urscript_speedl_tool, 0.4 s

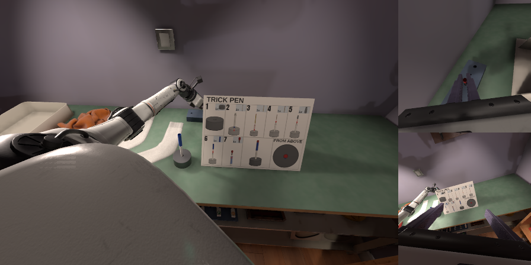R 310 52 21, 3 58 81, 90 34 -27, 128. L 75 477 712, 66 67 35, 46 0 -89, 12. Head 46 43. Camera 556, 0 68 73, 100 0 0

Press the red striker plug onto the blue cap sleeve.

speedl(in_tool([0.000, 0.000, 0.000, 0.00, 0.00, 0.00]), a=5) # right
rq_move(0) # right
speedl(in_tool([-0.009, 0.006, -0.110, -0.12, 0.01, 0.09]), a=5) # left
rq_move(255) # left
set_head([0.00, 0.00])
